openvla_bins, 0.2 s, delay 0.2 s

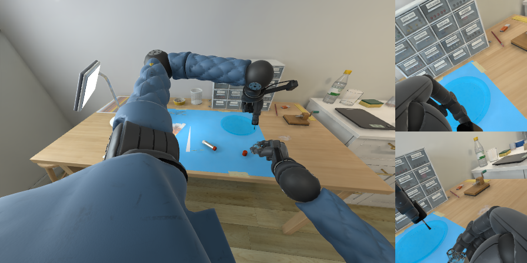R 231 62 504, -40 -3 91, 88 -30 38, 25, tips 19 25 124, 25 68 125, 6 66 125, -14 43 56. L 227 -54 535, 19 81 56, -13 58 -80, 7, tips 18 -29 123, 25 -61 124, 6 -45 64, -14 -42 57. Camera 472, 0 -78 -62

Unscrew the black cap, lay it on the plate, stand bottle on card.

135 134 133 128 124 125 29 128 127 128 128 128 128 128 128 128 128 127 130 131 119 166 122 137 110 0 128 128 128 128 128 128 128 128 128 128 128 128
